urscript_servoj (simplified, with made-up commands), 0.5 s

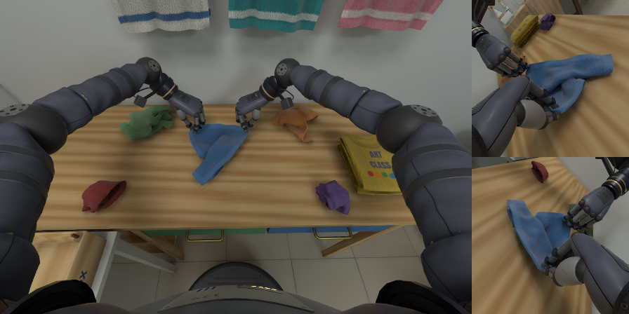R joints 77 21 -85 60 113 -65 -64, 606 -37 862, 0 2 -100, -8 100 2, 0, tips 15 43 123, 23 49 125, 4 44 123, -13 47 121, -28 49 109. L joints 79 29 -90 54 124 -75 -87, 608 150 856, 0 -3 -100, 24 97 -3, 0, tips 15 -38 125, 22 -52 126, 4 -52 125, -12 -47 122, -28 -49 109. Torso joints 655. Base. Head 0 54. Camera 124 0 1357, 58 0 -81, 0 -100 0
right: servoj([1.3472, 0.3632, -1.4768, 1.0479, 1.9799, -1.1342, -1.1250])
right: rq_move(255)
right: set_thumb([0.015, 0.043, 0.123])
right: set_index([0.023, 0.049, 0.125])
right: set_middle([0.004, 0.044, 0.123])
right: set_ring([-0.013, 0.047, 0.121])
right: set_little([-0.028, 0.049, 0.109])
left: servoj([1.3846, 0.5032, -1.5637, 0.9451, 2.1662, -1.3140, -1.5147])
left: rq_move(255)
left: set_thumb([0.015, -0.038, 0.125])
left: set_index([0.022, -0.052, 0.126])
left: set_middle([0.004, -0.052, 0.125])
left: set_ring([-0.012, -0.047, 0.122])
left: set_little([-0.028, -0.049, 0.109])
set_torso([0.655])
set_base([0.000, 0.000, 0.0000])
set_head([0.0015, 0.9487])

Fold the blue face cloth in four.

right: servoj([1.4452, 0.4458, -1.4513, 1.2334, 1.9910, -1.2325, -1.0270])
right: rq_move(254)
right: set_thumb([0.019, 0.071, 0.109])
right: set_index([0.018, 0.031, 0.116])
right: set_middle([0.005, 0.041, 0.121])
right: set_ring([-0.012, 0.047, 0.121])
left: servoj([1.4842, 0.6334, -1.5474, 1.2126, 2.1491, -1.3485, -1.3594])
left: set_thumb([0.019, -0.072, 0.109])
left: set_index([0.019, -0.036, 0.118])
left: set_middle([0.005, -0.043, 0.121])
left: set_little([-0.028, -0.050, 0.109])
